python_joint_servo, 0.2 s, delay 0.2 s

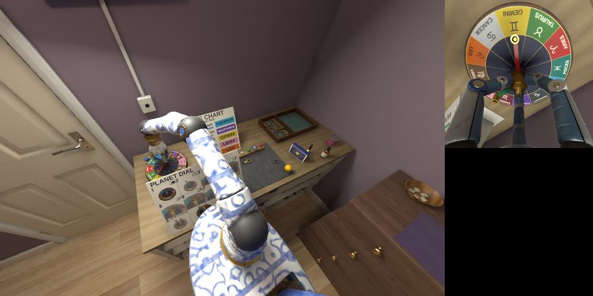R joints 1 64 32 63 -32 61 21, 640 155 90, 0 1 -100, 98 18 0, 22, tips 0 -19 145, 16 9 145, -17 10 146. Torso joints 588. Base. Camera 8 112 809, 56 -33 -76, -50 -87 0
arm.servo_j([0.023, 1.113, 0.564, 1.105, -0.566, 1.070, 0.361])
arm.gripper.move(0.022)
arm.move_thumb(0.000, -0.019, 0.145)
arm.move_index(0.016, 0.009, 0.145)
arm.move_middle(-0.017, 0.010, 0.146)
torso.move(0.588)
base.move(0.000, 0.000, 0.000)

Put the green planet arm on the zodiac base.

arm.servo_j([0.018, 1.131, 0.556, 1.102, -0.570, 1.052, 0.363])
arm.gripper.move(0.007)
arm.move_thumb(-0.001, 0.005, 0.131)
arm.move_index(-0.012, -0.009, 0.125)
arm.move_middle(0.014, -0.008, 0.124)
